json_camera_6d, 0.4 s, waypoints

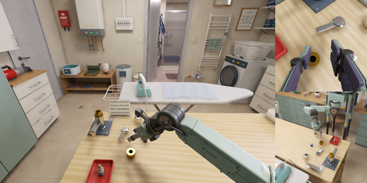R -14 199 571, -48 50 72, 66 -34 67, 38. Camera 545, 0 -89 -45
{"arm": {"position": [-0.014, 0.199, 0.571], "rotation": [-0.578, -0.799, 0.167, 0.660, -0.338, 0.671], "gripper": 0.038}}

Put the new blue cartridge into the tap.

{"arm": {"position": [0.046, 0.180, 0.624], "rotation": [-0.452, -0.850, 0.270, 0.810, -0.265, 0.523], "gripper": 0.038}}
